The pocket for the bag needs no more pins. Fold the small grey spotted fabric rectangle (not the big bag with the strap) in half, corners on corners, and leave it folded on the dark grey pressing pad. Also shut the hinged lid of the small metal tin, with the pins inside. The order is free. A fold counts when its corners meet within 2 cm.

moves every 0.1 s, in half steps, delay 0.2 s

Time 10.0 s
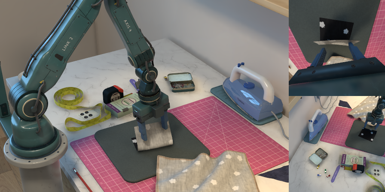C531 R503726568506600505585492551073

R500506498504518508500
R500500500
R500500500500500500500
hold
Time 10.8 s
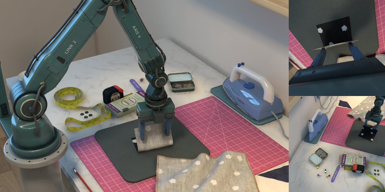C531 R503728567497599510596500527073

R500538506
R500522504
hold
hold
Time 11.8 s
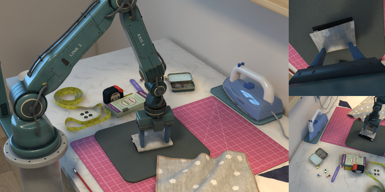C531 R502736569498599510597500525073

R498518508
R500516504
R500514500
hold
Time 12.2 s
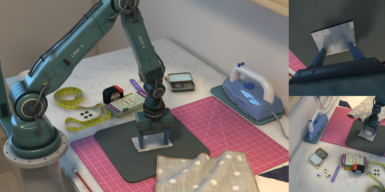C531 R502739571498599510597500522072

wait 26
R498484504500496498503
R500456510498488494509
R505432526494462484500
R509428542489436472514
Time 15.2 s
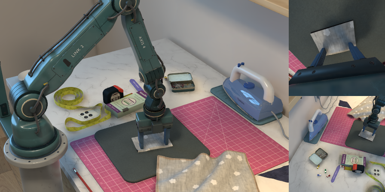C531 R502738571498600510597500523072

R511438558481418466500
R511450566477412463519
R512460576475410463500
R514462584473412461513
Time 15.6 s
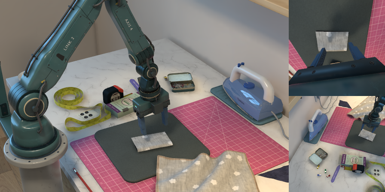C531 R503726579512599504581488558073

R514466596469412461500
R514470604467414461505
R514474612463416461500
R513476620461418461506
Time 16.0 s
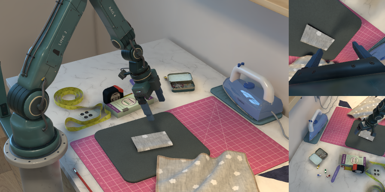C531 R506717598539592500521491597101

R513480630457420459500
R513484634453424457503
R513488636449426455500
R513492640447430455500
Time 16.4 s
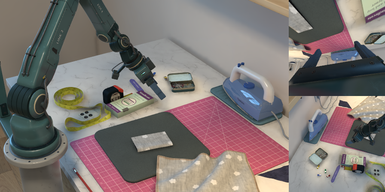C531 R509713622561579505467520592110

R513496642445432453500
R511500642443436449500
R511506636439442447500
R509510630439448449500
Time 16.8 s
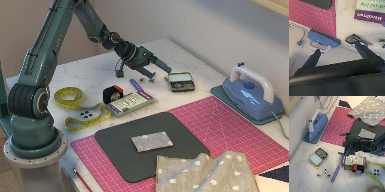C531 R511711650579559513444563554110

R510516614449458455500
R508520602459468463500
R506524582471478473500
R505522566480486484500
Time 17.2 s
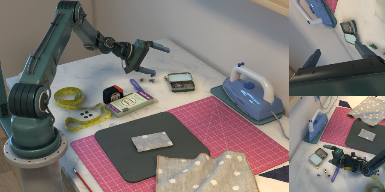C531 R513713675590538522460591507110

R505518544490494490500
R504510522
hold
hold
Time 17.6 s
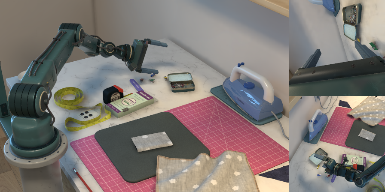C531 R513717686592531525470595492110

hold
R516516496
R532530493
R542542493498500500500
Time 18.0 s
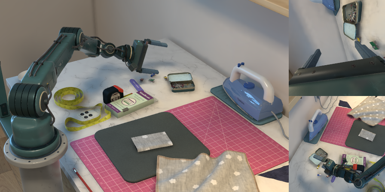C531 R514718687592531525470595493110

R538538497
R532534501
R526522503
R522512502
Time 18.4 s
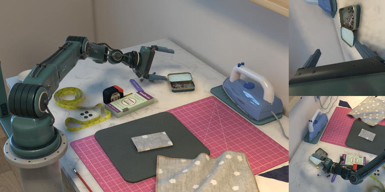C531 R522725686592531525470595492110

R520506500502502502500
R514502494512504504500
R508498490524508507500
R504496484532510509500
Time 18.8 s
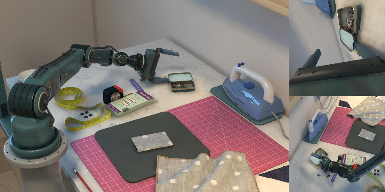C531 R525727686592531524469595493110

R504498482536514513500
R504498482538514517500
R504500482536516519500
R504498482534516521500
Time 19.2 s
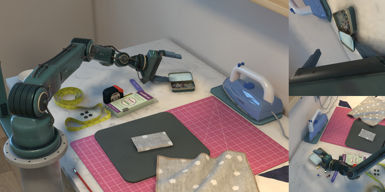C531 R527727682591533524462590520110

R504502482530518523500
R502500486520512516500
hold
hold
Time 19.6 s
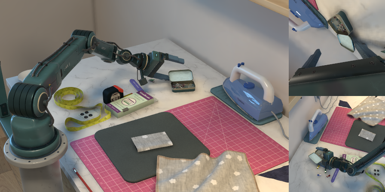C531 R527727679589540522454579540110

hold
R502500494510508510500
R502502488520518520500
R500502484527522525500
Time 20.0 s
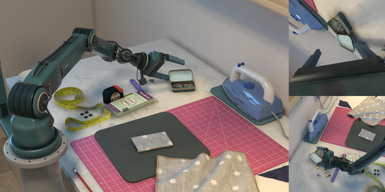C531 R527727679588542522452576544110

R498506482527524525500
R498504480527524525500
R496504480528524523500
R494506480530524521500
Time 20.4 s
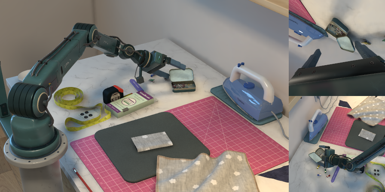C531 R527728675583553517450558565110

R494508484530526519500
R500510500528528519500
R508510516528528519500
R514506520530530519500
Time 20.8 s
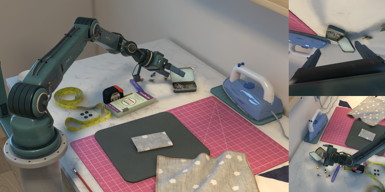C531 R526729673578561514457537582110

R518500516532530519500
R524494513532530519500
R530492507530528519500
R532490503522520514500
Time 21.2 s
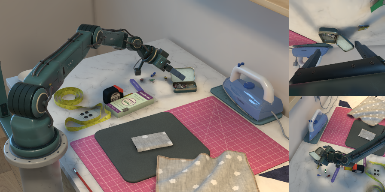C531 R530729676572568512472513595110

R532494499514512510500
R520498500
R510500500502502500500
hold
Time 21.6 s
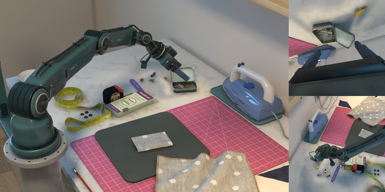C531 R535728676568572512481501598110

hold
hold
R502510500
R504518498
R504510490
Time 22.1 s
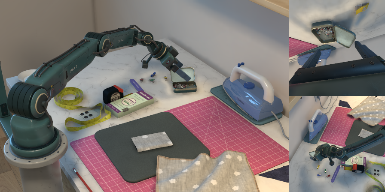C531 R536728676569572512482500598110

R504492482
R503476476
R501476472
R501476468
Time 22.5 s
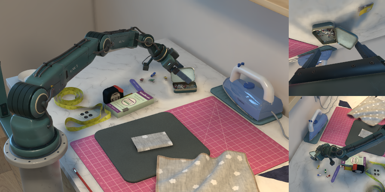C531 R537729674569572512482500598110

R503478464
R505482460
R503488458
R503498456
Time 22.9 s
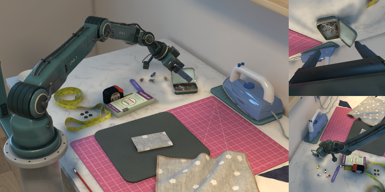C531 R537724668569572513482500598110

R503504458
R503514458
R503518462
R503522468
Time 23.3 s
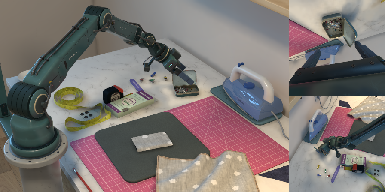C531 R537724660569572513482500598110

R503524474
R500526480
R500524486
R500522490
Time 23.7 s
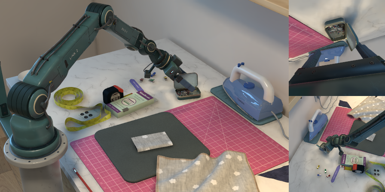C531 R538728654569572513482500598110

R500522492
R500520494
R500516496
R500514498
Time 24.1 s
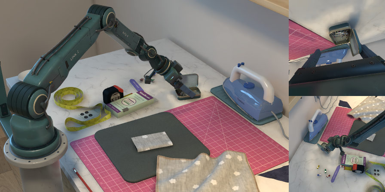C531 R538733651569572512482500598110

R500514498
hold
hold
R500500500
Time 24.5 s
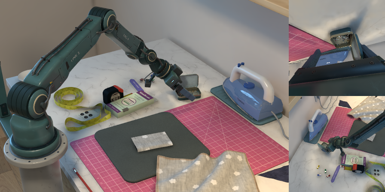C531 R538736651569572512482501598110

hold
hold
R500492508
R494484518500500500470
R477476530
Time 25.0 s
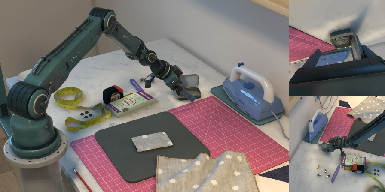C531 R538736651569572512482500598110

R461474537500500500460
R455474541500500500460
R459480539500500500460
R473486527500500500460
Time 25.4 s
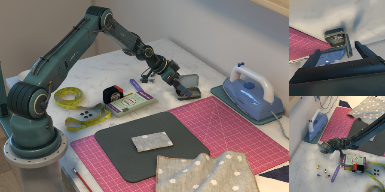C531 R533731657569572512482500598093

R486494518500500500460
R494498508500500500460
R498500504500500500469
hold
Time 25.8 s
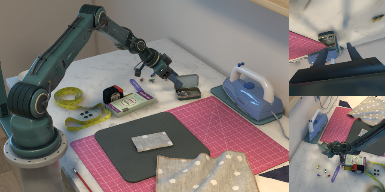C531 R528729662569572512482500598040

R500500500500500500480
hold
hold
hold
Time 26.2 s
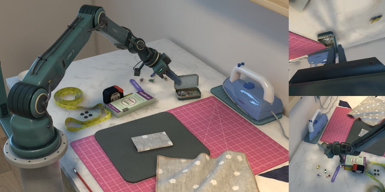C531 R528729662569572512482500598006

hold
hold
R500500502508500502500
R500500506516502504500
R498500510526504505500
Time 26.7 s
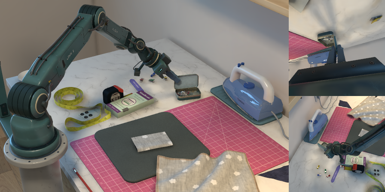C531 R528729662568572513482499598006

R496500516534504507500
R498502516540504507500
R498502516542504507500
R496504518542504507500
